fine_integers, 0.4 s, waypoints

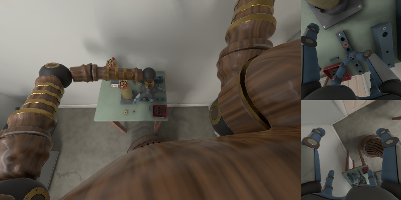R 108 -751 427, 0 0 -100, 0 100 0, 195, tips 0 -110 179, 109 0 179, 0 109 179, -109 0 179. L 460 -164 40, 0 0 -100, 100 -2 0, 6, tips 0 12 178, 124 0 173, 0 -14 178, -124 0 173. Base. Camera 93 -27 829, 39 -16 -91, -37 -93 0
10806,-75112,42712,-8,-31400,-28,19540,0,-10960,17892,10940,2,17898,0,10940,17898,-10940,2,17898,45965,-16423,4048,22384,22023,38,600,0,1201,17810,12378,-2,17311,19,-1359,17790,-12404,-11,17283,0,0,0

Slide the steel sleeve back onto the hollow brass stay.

10807,-75112,42715,-8,-31408,-36,19540,0,-10956,17894,10936,2,17900,0,10935,17900,-10935,2,17900,45961,-16422,8248,22668,21740,41,0,0,-187,16991,11526,-2,17741,18,605,16526,-11604,-11,17683,0,8,3
